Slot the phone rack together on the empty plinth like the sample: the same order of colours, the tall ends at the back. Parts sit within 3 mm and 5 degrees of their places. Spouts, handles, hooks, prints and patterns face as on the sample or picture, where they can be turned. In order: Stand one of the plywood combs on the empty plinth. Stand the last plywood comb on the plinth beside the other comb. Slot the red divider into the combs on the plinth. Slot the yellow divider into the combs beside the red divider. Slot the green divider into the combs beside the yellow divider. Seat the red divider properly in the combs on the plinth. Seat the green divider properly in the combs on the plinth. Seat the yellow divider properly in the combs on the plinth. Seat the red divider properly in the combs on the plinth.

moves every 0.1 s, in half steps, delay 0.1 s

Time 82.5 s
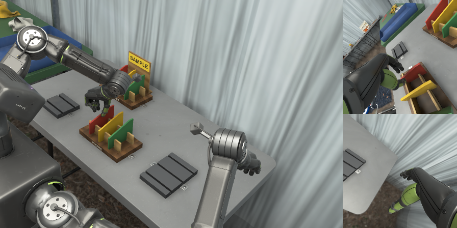C537 R560677420500600500566500576096t515488623i521606624m504606625r487607622l472604602e525675345 L457711524493600504572508432023t515472625i523434626m506434626r490460566l479461560e407640514

L497534500t501493499i500505499m500503499r500500499l500500499
L497522500499500498500t500496500m500504500r499500500
L497510500t500494498i500504499m500504499r500500499
Lt500501500i500499500m500499500r500500501l501500500
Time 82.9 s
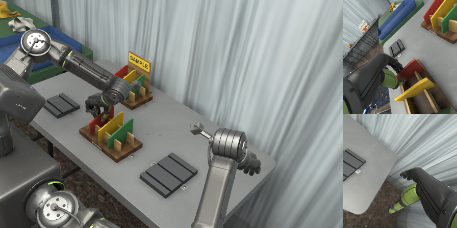C537 R560677420500600500565500576096t515488623i521606624m504606625r487607622l472604602e525675345 L457717524493600503572507431013t515467624i523439625m506439625r490460566l478461559e408643515

Lt500501500i500500501m500499500
Lt500499501i500503501m500504501
Li500505500m500505500
Lt500496501i500507500m500505500
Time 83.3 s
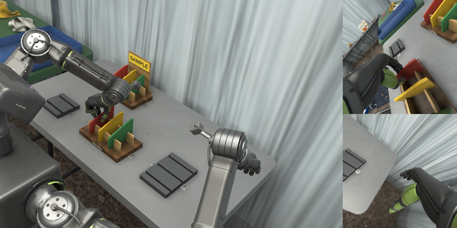C537 R560677420500600500565500576096t515488623i521606624m504606625r487607622l472604602e525675345 L457717524493600503572507431009t515466624i524441626m506441626r490460566l479461559e408643515

Lt500495500i500506500m500506500
Lt500495500i500507500m500505500
Lt500497500i500502499
Lt500490496i498507497m500504497r500500499
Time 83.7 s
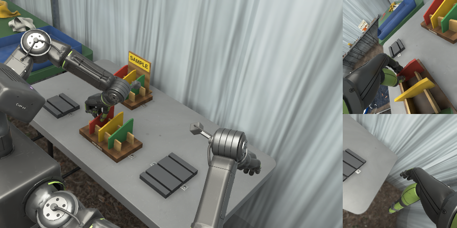C537 R560677420500600500565500576096t515488623i521606624m504606625r487607622l472604602e525675345 L457716524493600503573507432003t515463625i524445627m507445626r490460566l479461559e408643515

Lt502482492i497510495m499507495r500500497l500500498
Lt503476489i497513494m499510494
Lr500500497l501500497
L497498500t502478491i497513495r500500497
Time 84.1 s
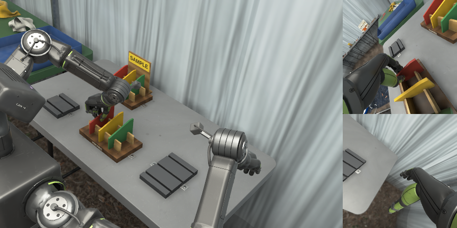C537 R560677420500600500565500576096t515488623i521606624m504606625r487607622l472604602e525675345 L457717524493600503573507432000t515461624i524446626m507446625r490460563l479461557e408643515

L496500501r500500497l501500498
L494504499r500500497l500500498
L495506496
L495506496502500499500r500500497l500500498
L496508498
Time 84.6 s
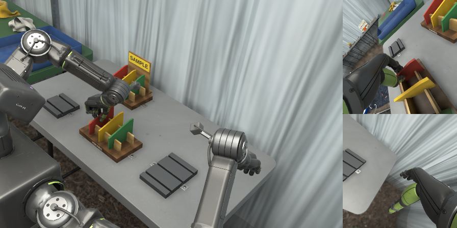C537 R560677420500600500566500576096t515488623i521606624m504606625r487607622l472604602e525675345 L457717524494600504573507432000t515461624i524446626m507446625r490460560l479461554e408643515

L496510498r500499498l500499498
L496510498500500500500
hold
Lr499499499l500499499
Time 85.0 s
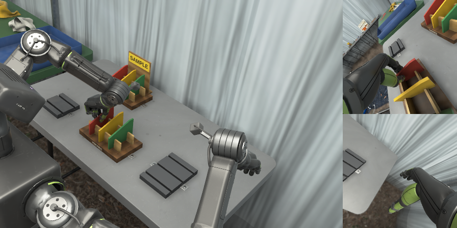C537 R560677420500600500566500576096t515488623i521606624m504606625r487607622l472604602e525675345 L457717524494600505573508432000t515461624i524446626m507446625r491459557l479460552e408643516

hold
L496508498
L496504498r500498499l500499499
L496500498497500502500
L495500496495500503500
L495502496495500503500
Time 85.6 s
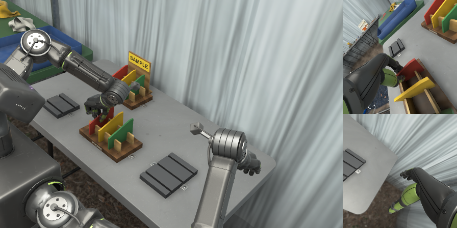C537 R560677420500600500565500576096t515488623i521606624m504606625r487607622l472604602e525675345 L456717524493600504573508432000t515461624i524446626m507446625r490457556l478458551e408643516

hold
hold
L494506499498500501500t503473488i496515493m498512494
L496508501497500502500t504472487i496516493
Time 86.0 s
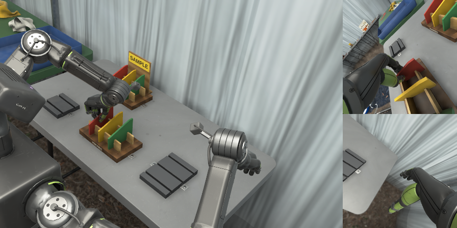C537 R560677420500600500565500576096t515488623i521606624m504606625r487607622l472604602e525675345 L456717524492600503573507432000t515461624i524446626m506446625r490457556l478458550e408643516

L496512501
L494514499t504471487e506502498
L496512498
L497512495
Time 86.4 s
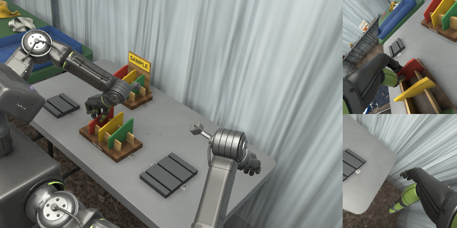C537 R560677420500600500566500576096t515488623i521606624m504606625r487607622l472604602e525675345 L457718524492600502573507432000t516461624i524446626m504446625r490457556l478458550e409643515

L495514496
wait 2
L497512500497500502500
L500512503495500503500t502472487i496517492m501513493
L500512503
